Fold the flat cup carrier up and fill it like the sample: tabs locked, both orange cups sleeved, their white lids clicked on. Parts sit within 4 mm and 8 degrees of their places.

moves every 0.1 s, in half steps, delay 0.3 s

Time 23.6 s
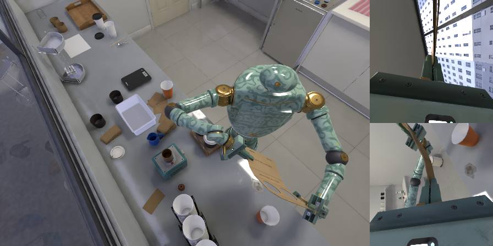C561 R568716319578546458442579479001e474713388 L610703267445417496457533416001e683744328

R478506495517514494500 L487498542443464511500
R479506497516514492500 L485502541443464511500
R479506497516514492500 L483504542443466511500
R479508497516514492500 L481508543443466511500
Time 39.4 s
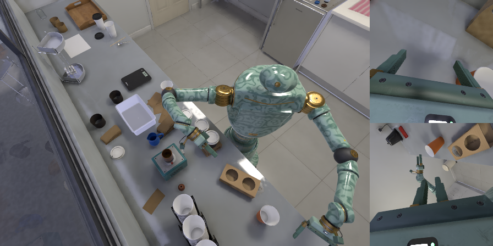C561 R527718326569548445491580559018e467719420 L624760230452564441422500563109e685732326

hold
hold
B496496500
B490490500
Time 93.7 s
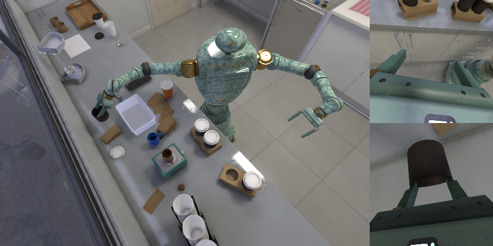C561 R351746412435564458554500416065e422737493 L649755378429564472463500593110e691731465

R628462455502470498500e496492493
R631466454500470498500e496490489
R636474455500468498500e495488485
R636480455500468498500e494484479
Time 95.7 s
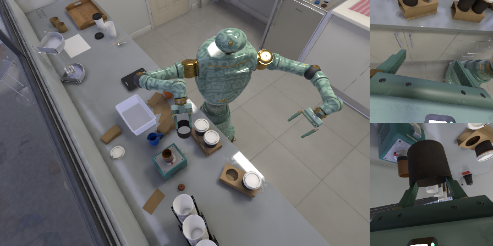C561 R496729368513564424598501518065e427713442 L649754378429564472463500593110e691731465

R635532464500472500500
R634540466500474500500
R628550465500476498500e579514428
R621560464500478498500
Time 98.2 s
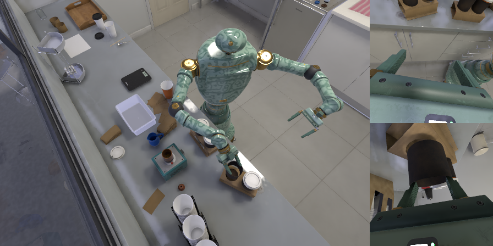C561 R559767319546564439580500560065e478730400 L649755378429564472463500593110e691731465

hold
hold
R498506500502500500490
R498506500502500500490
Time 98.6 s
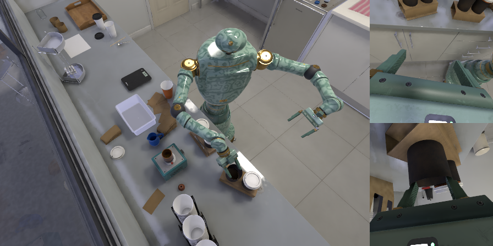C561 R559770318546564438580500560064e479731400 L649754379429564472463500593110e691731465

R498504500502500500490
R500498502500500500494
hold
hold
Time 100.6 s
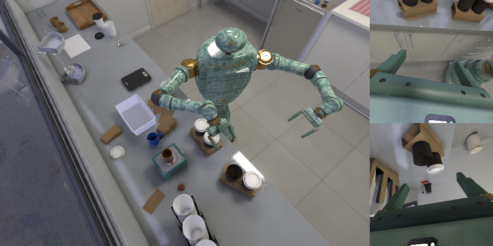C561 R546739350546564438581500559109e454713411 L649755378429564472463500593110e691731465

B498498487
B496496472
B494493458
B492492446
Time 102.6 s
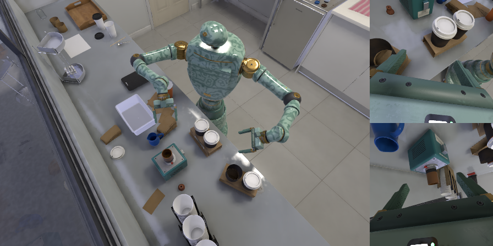C561 R462739387508564424599500511109e413713486 L566755359424564512515500599110e646731413

hold
hold
R499496501 L497498506
R500480503508500500500 L484488518504496499500
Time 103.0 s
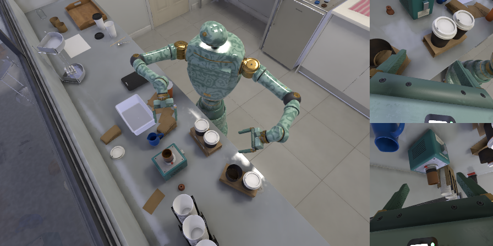C561 R462739387508564424599500511109e413713486 L566755360424564512515500599110e646731413

R501460504518498500500 L466478536511492498500
R503444506527496500500 L445468558520488493500
R502440509533496500500 L430464574527484491500
R501446507528496501500 L419466584533480489500
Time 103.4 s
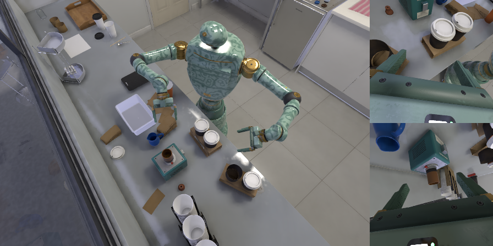C561 R462737387508567426599499511109e414712486 L563753362425565512513497599110e646731413

R503458506520496501500 L416468589539476486500
R501476504510498499500 L412472593542472484500
L412476596545470481500
R499498501 L412482596546466480500
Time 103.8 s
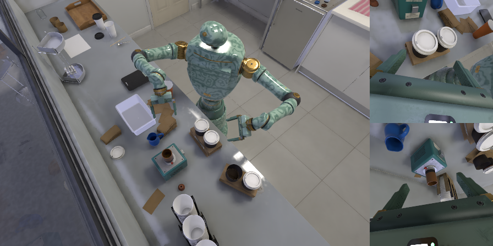C561 R462724388510582443599497513109e421699480 L546746380429568517496473596110e642729410

R500498500 L415486593548464478500
L415490593548464476500
L415492593548462476500e409486461
L416496592547460474500
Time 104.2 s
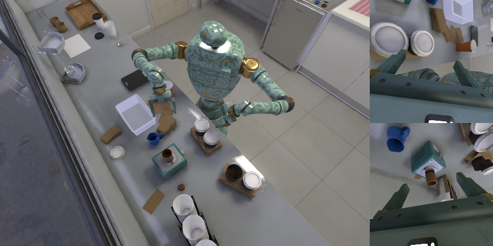C561 R462723388510582444599496513109e421698479 L527742400435573523468447578110e629728402

L417498591545460473500
L417500591544458471500
L418502591543458470500
L417502591541458468500
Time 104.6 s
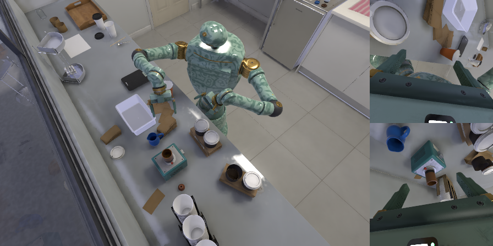C561 R462723388510582444599497513109e421698479 L512741417442576529441436549110e614726395

L416504592540458467500
L416504592537458466500
L413506592536458468500
L413510592531460469500
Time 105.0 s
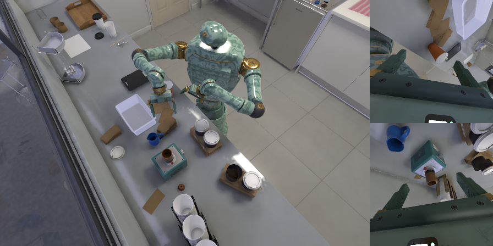C561 R462723388510582444599497513109e421698479 L494742437450579535417444508110e588724393

L415514593528460469500
L416524592527462470500
L419536587524466473500
L431556576521472476500
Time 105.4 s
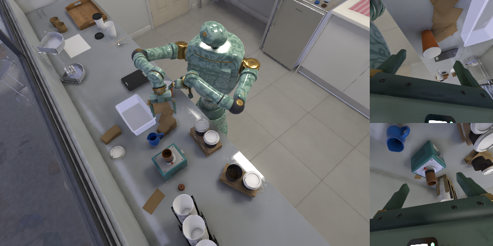C561 R462723388510582444599497513109e421698479 L473744459459581541410472467110e556722403

L446566562517476480500
L462562542512482486500
L479548524507488493500
L490526509503492497500
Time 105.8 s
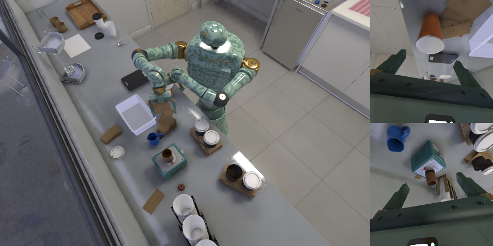C561 R462723388510582444599496513109e421698479 L459755476466582545416495446110e538727416

L497510503
hold
hold
L501498499
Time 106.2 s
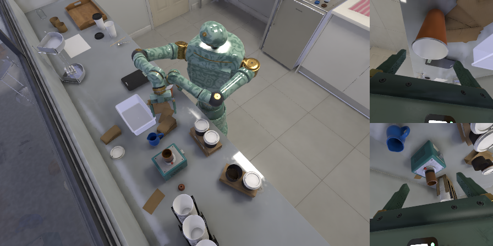C561 R462723388510582444599497513109e421698479 L455761479466582546420500441110e536731419

hold
hold
L501498499
hold
hold
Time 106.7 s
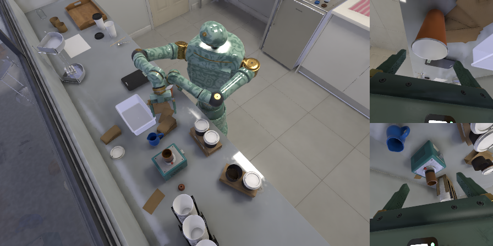C561 R462723388510582444599496513109e421698479 L456761479466582546420500441110e536731419

hold
L499514514
L497530524500502500500
L495536524
L493534517
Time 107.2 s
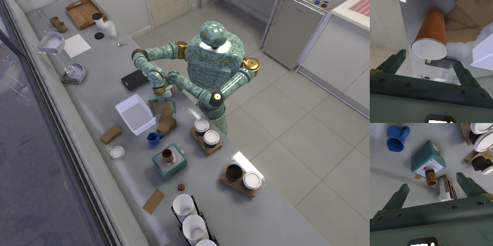C561 R462723388510582444599496513109e421698479 L456761479466582546420500441110e536731419

L497520508
L500506503
hold
hold
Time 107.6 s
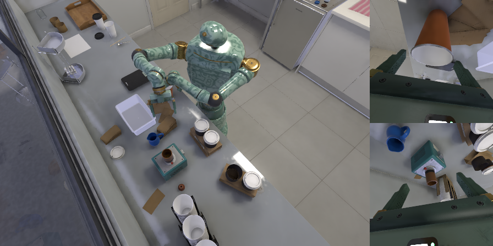C561 R462723388510582444599496513109e421698479 L454769484466582546419500441110e534736422

L501498501500500500478
hold
hold
hold
L500500500
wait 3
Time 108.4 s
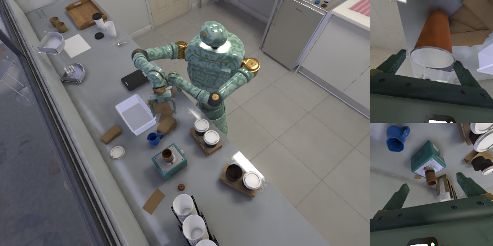C561 R462723388510582444599496513109e421698479 L454769484466582546419500441110e534736422

hold
hold
hold
hold
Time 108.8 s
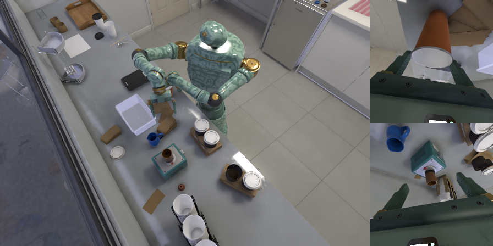C561 R462723388510582444599496513109e421698479 L454769483466582546419500441088e534736422

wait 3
L501500501
L500500503
L500502503
hold
L501500501
hold
L500494500
L500470500
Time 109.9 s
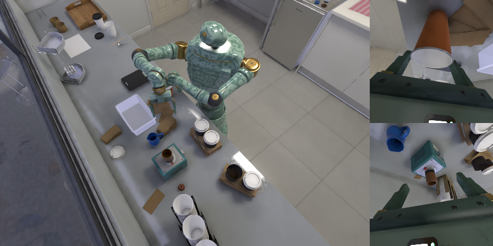C561 R462723388510582444599496513109e421698479 L454769484466582546419500441088e534736422

L503442497500498500500
L512414484500492500500
L522396464500488500500
L534390445500484500500
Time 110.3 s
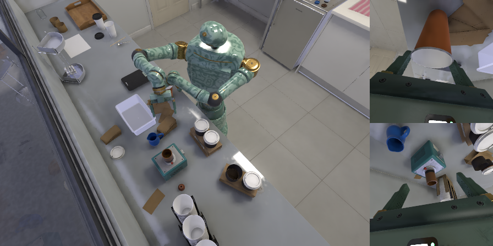C561 R462723388510582444599496513109e421698479 L454765484466582546419500441088e534732421

L542394433501480499500e545450457
L549404423501478499500
L552414415500476500500
L559428404500474500500
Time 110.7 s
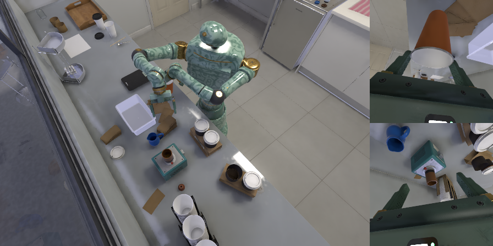C561 R462723388511582444599496513109e421698479 L458746476462582543424500435088e538723416

L563444397500472500500
L568458390501470499500
L570468386501470499500
L571478385500468500500
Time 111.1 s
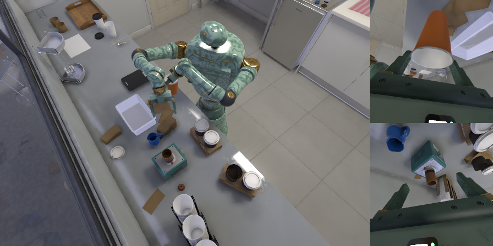C561 R462723388511582444599496513109e421698480 L469728458455582536437500422088e551714406

L573484383500468500500
L572492383499468499500
L571496382499466499500
L573500381500466497500
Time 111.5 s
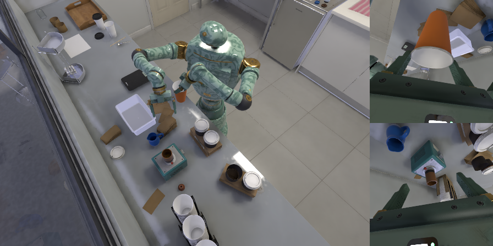C561 R462723388511582444599496513109e421698480 L486720431447581523459500409088e577711396

L575502381501468499500
L575504381500468500500
L574504382499468499500
L574506382499468499500
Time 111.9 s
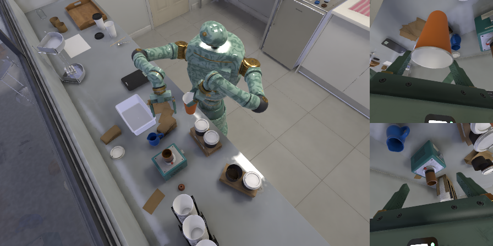C561 R462723388511582444599496513109e421698480 L501719406443582510483500402088e596712394

L575506383499470499500
L575510383499470499500
L574512385499472499500
L574516385500474500500
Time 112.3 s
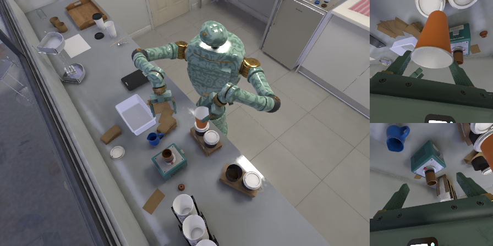C561 R462723388511582444599496513109e421698480 L517720381442582497506500400088e610713395

L574522388500476500500
L571532393499480499500
L563538408499482499500
L546540432499486499500
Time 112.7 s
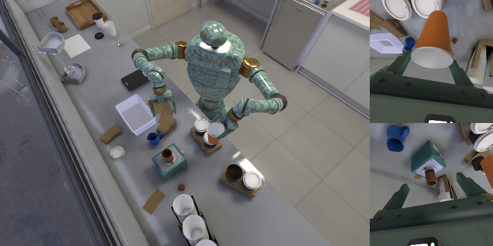C561 R462723388510582444599496513109e421698480 L532722356444582486525501403088e617714397

L531536453499492499500
L515522478499496499500
hold
hold
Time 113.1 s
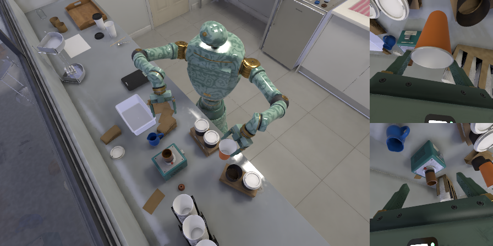C561 R462723388510582444599497513109e421698480 L543729340446582481535501406088e618716397

hold
hold
hold
L514504479
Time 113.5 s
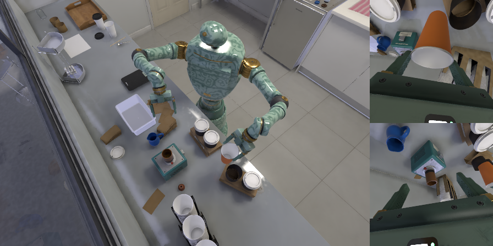C561 R462723388510582444599497513109e421698480 L545732337447582479537500407088e618717397

L528508456
L534512442
L537514440
L532530446
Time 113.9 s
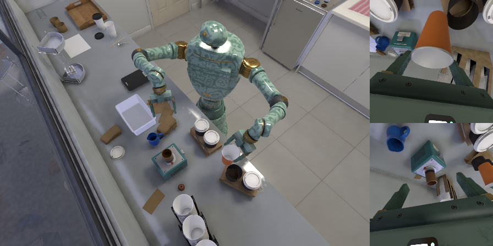C561 R462723389510582444599497513109e421698479 L547733334447582479537500407088e618717397

L526550460497500500500
L515576478
L506590492
L501594499
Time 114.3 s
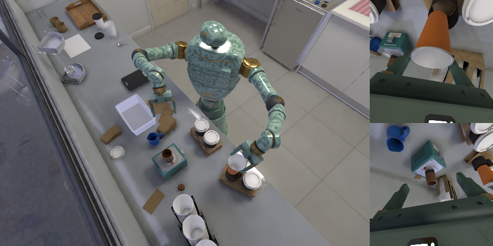C561 R462723388510582444599497513109e421698479 L554738322446582480536501407088e612716395

L501584501
L501566501
L501548501
L501536501
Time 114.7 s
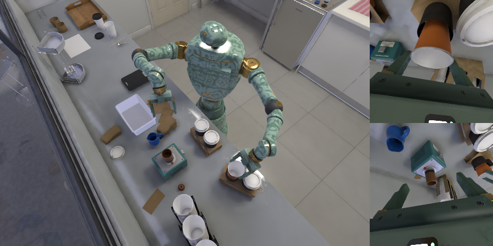C561 R462723388510582444599496513109e421698480 L555757320446582479536500407088e614725395

L501532501
L500520500
hold
hold
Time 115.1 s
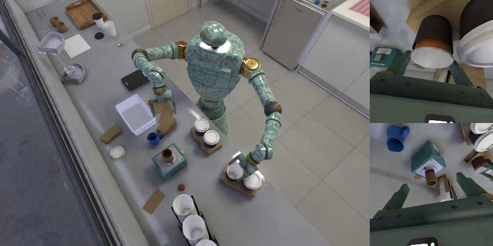C561 R462723388510582444599496513109e421698480 L555767320446582479536500407088e615732396

L500506500
L500500500500500500500
hold
hold
hold
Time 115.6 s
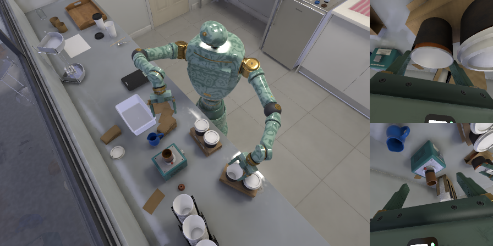C561 R462723388510582444599497513109e421698479 L555768320446581480536501407088e615733396

L500500500499500499515
hold
hold
hold
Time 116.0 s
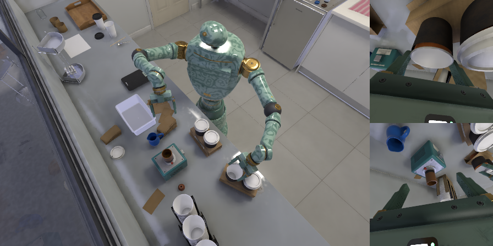C561 R462723388510582444599497513109e421698480 L555768320446581480536501407102e615733396

L501498501
L504488502
L506472503
L508454506
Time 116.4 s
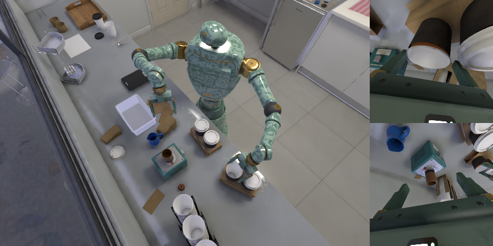C561 R462723388510582444599497513109e421698480 L555768320446582479536500407103e615733396

L511442506499500499507
L510446505
L508458503
L506476503
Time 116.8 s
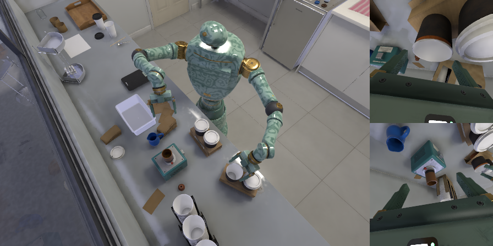C561 R462723388510582444599497513109e421698480 L557760320446582479536500407110e617729396

hold
hold
hold
B501501502
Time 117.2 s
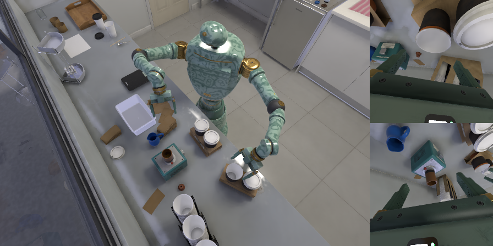C561 R462723388510582444599497513109e421698480 L558754321447582479536500407110e617726397

L500498500 B504505512
B509512526
B513519539
L507504496501500502500 B516524549
L504502499 B518526554
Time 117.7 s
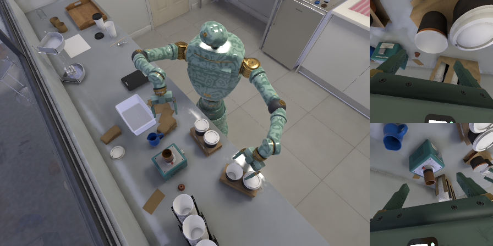C561 R467723384513582444598496517109e424698473 L565754319448582477539499408110e622726397

B518526553
B515523547
B512518537
B508511523
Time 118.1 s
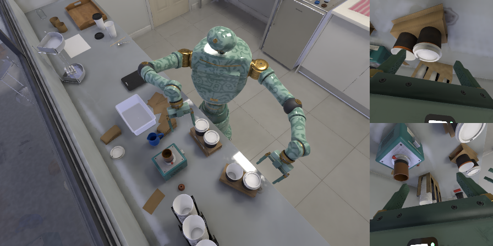C561 R496723362521582447595497532109e438698444 L602755313451582470553500415110e646726399

B504505510
B503503508
B507505516
B512510527
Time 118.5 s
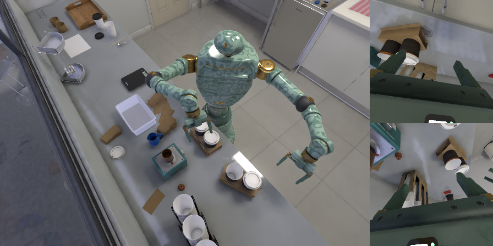C561 R511723353524582449592497539109e447698431 L621755313453582466559500419110e657726401

B516514536
B519516542
B520516545
B520516544
